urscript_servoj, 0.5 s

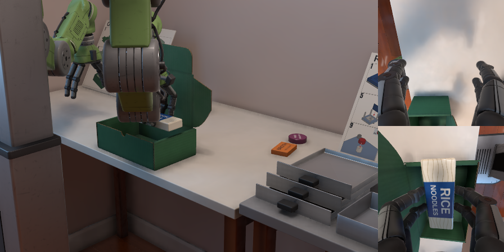R joints -46 -21 60 79 111 151 -19, 363 59 902, 12 -2 -99, -99 0 -12, 50, tips 19 -35 146, 18 31 146, -18 31 146, -18 -35 146. L joints 37 -18 70 61 123 145 -95, 406 439 903, 3 0 -100, 100 0 3, 126, tips 19 74 147, 18 -73 147, -18 -74 147, -18 74 146. Torso joints 718. Base. Camera -597 -1023 1373, 67 67 -33, 70 -71 -1
servoj([-0.8021, -0.3617, 1.0521, 1.3714, 1.9442, 2.6315, -0.3372]) # right
rq_move(154) # right
set_thumb([0.019, -0.035, 0.146]) # right
set_index([0.018, 0.031, 0.146]) # right
set_middle([-0.018, 0.031, 0.146]) # right
set_ring([-0.018, -0.035, 0.146]) # right
servoj([0.6495, -0.3167, 1.2289, 1.0593, 2.1478, 2.5371, -1.6590]) # left
rq_move(0) # left
set_thumb([0.019, 0.074, 0.147]) # left
set_index([0.018, -0.073, 0.147]) # left
set_middle([-0.018, -0.074, 0.147]) # left
set_ring([-0.018, 0.074, 0.146]) # left
set_torso([0.718])
set_base([0.000, 0.000, 0.0000])

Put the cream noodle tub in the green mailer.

servoj([-0.8839, -0.1416, 0.9349, 1.2545, 1.9801, 2.5918, -0.2204]) # right
rq_move(184) # right
set_thumb([0.019, -0.024, 0.144]) # right
set_index([0.018, 0.012, 0.141]) # right
set_middle([-0.018, 0.012, 0.141]) # right
set_ring([-0.018, -0.013, 0.141]) # right
servoj([0.6488, -0.3216, 1.2324, 1.0617, 2.1468, 2.5398, -1.6599]) # left
set_index([0.018, -0.074, 0.147]) # left
set_ring([-0.018, 0.074, 0.147]) # left
set_base([0.000, 0.000, 0.0001])
